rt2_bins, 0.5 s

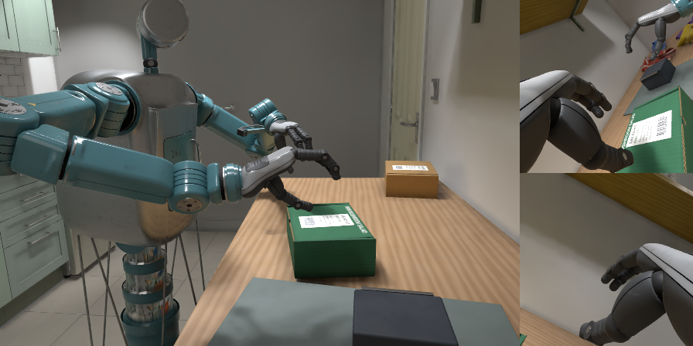R 526 -331 1053, 77 33 -54, 58 -2 81, 60, tips 15 9 124, 21 84 125, 4 84 125. L 458 -40 1043, 33 -41 -85, -54 66 -53, 60, tips 15 -9 124, 21 -84 125, 4 -84 125. Base. Camera 561 -1006 1230, -20 96 -21, 98 19 -4

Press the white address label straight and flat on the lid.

1 128 128 128 128 128 128 95 128 128 128 128 128 128 128 128 128 128 128 128 128 128 128 96 128 128 128 128 128 128 128 128 128 128 128 128
